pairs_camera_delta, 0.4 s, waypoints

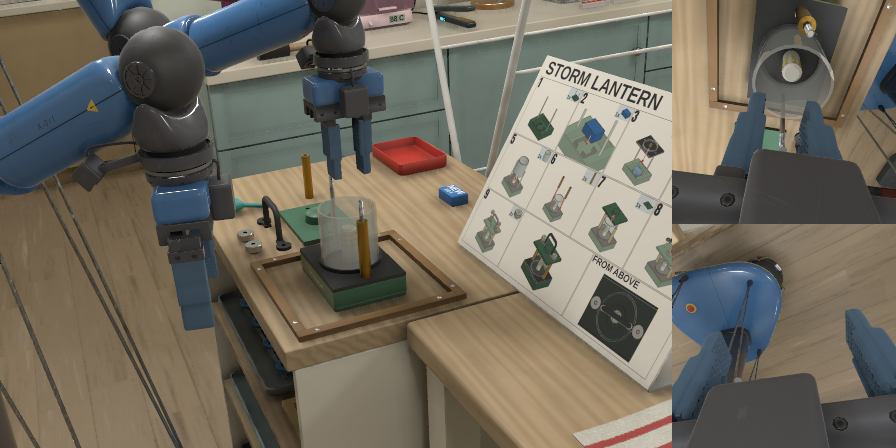R -135 66 817, 9 91 40, 10 39 -92, 94. L 17 -78 1083, 7 91 41, -93 21 -29, 30. Base. Camera 539, -8 -91 -40

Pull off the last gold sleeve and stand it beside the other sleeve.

L: position x=+15 y=+32 z=-52 rotation rx=-0.3 ry=+0.2 rz=-0.2 | base forward=+0 left=+0 turn_left=+0.0
